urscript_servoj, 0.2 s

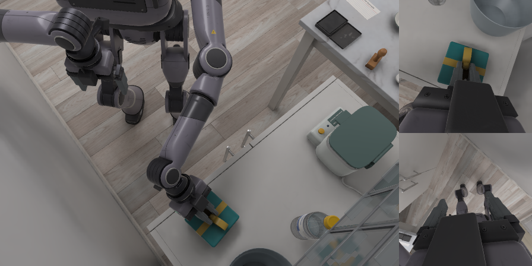R joints 98 0 -79 81 -83 102 -98, 401 44 218, 0 0 -100, 0 -100 0, 94. L joints 77 16 -77 37 -145 81 -93, 676 343 65, 31 55 -77, 87 -49 1, 17. Torso joints 338. Camera 755 316 873, -36 -3 -93, -10 100 1
servoj([1.7152, 0.0011, -1.3806, 1.4124, -1.4551, 1.7801, -1.7041]) # right
rq_move(0) # right
servoj([1.3378, 0.2709, -1.3463, 0.6478, -2.5236, 1.4076, -1.6266]) # left
rq_move(208) # left
set_torso([0.338])

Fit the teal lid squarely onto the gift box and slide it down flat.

servoj([1.7159, 0.0000, -1.3804, 1.4088, -1.4547, 1.7807, -1.7063]) # right
servoj([1.3375, 0.2652, -1.3640, 0.6354, -2.5137, 1.3954, -1.6207]) # left
rq_move(165) # left
